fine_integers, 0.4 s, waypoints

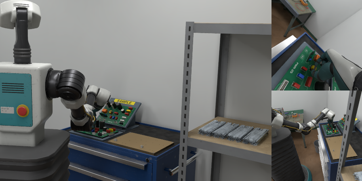R 640 -129 29, 16 -8 -98, 50 86 1, 9, tips 16 29 125, 16 61 126, 7 44 65, -10 42 58, -22 42 52. Base. Camera -1264 -537 590, 98 8 -18, 8 -100 3
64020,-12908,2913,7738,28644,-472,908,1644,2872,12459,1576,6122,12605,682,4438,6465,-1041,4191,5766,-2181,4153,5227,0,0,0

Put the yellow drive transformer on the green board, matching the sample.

64037,-12907,3033,7743,28649,-475,1480,1701,2399,12466,1539,6578,12623,672,4430,6499,-1056,4203,5745,-2146,4161,5234,3,21,1
